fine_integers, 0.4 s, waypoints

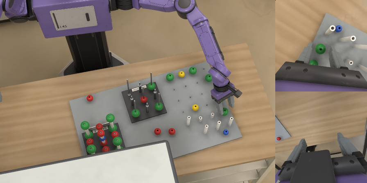R 528 -363 1089, 0 0 -100, 0 -100 0, 94. L 603 623 867, 38 17 -91, 42 -91 0, 49. Base. Camera 1349 202 2542, -47 2 -88, 13 99 -4
52793,-36317,108922,31412,0,5,9400,60289,62347,86690,-29127,-6412,-6415,4949,0,0,0

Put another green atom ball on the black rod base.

52798,-36331,108904,31418,-4,3,9400,60298,62271,82697,-29113,-6413,-6426,4949,-3,-2,-3
